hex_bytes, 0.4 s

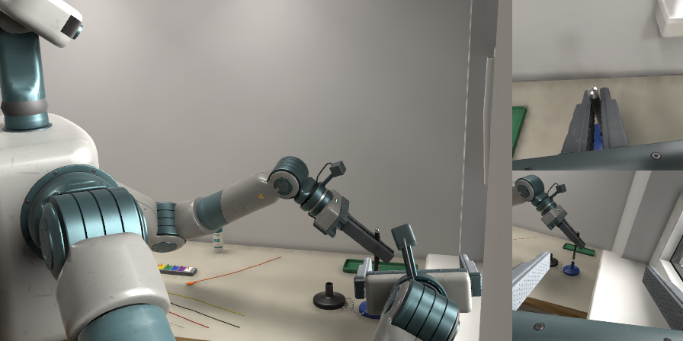R 222 423 957, 20 17 96, 98 -8 -18, 128. L 250 564 1341, 77 63 -13, -16 0 -99, 9. Camera 697, -1 27 96, 100 3 0

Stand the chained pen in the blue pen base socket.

8008008018018008000007A07F685080980D80BFFF
